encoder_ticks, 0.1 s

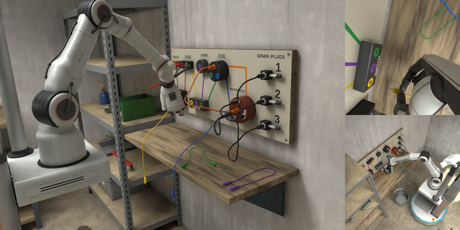R joints -19 29 100 -147 -32 -61, 714 306 933, 44 77 -46, -3 -50 -87, 0, tips 26 52 155, 28 77 157, 9 64 89, -14 61 79, -31 59 72. Torso joints 512. Base. Camera -118 -1049 1315, 49 83 -26, 85 -52 -7
1834,2373,3185,374,1679,1350,0,26,52,155,28,77,157,9,64,89,-14,61,79,-31,59,72,512,0,0,2048

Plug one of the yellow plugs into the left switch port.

1842,2394,3153,385,1671,1326,0,28,65,148,29,63,149,10,64,89,-14,62,78,-31,59,72,512,0,0,2048
